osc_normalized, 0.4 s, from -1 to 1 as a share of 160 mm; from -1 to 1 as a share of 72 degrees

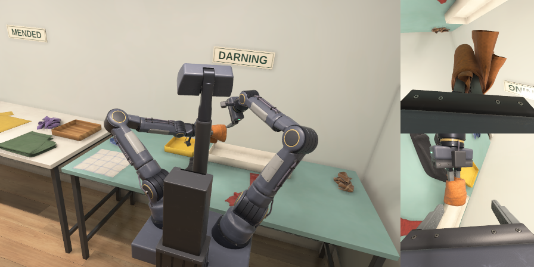R 428 -3 442, 59 49 -64, 50 41 77, 100. L 478 48 324, 63 -76 -18, 77 58 27, 7. Base. Camera -789 -181 861, 89 22 -40, 28 -96 8

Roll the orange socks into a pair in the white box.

[-0.002, -0.003, 0.001, 0.000, 0.000, 0.000, -0.81, -0.001, 0.000, 0.002, 0.201, -0.240, -0.057, 0.90, 0.000, 0.000, 0.000]
